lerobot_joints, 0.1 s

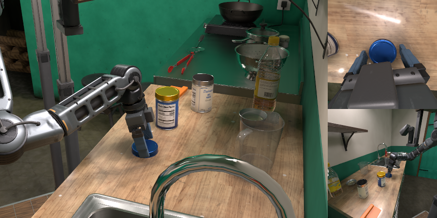R joints 10 49 -99 121 39 -94 50, 547 377 25, 13 21 -97, 85 -52 -1, 94. Torso joints 480. Camera 1445 -39 645, -79 42 -45, 46 89 2
{"j1.pos": 9.7, "j2.pos": 49.5, "j3.pos": -99.0, "j4.pos": 121.2, "j5.pos": 39.5, "j6.pos": -94.2, "j7.pos": 49.8, "grip.pos": 100, "t1.pos": 479.6}

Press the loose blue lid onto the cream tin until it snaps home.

{"j1.pos": 9.8, "j2.pos": 49.2, "j3.pos": -99.5, "j4.pos": 120.6, "j5.pos": 39.0, "j6.pos": -93.6, "j7.pos": 49.6, "grip.pos": 100, "t1.pos": 479.6}
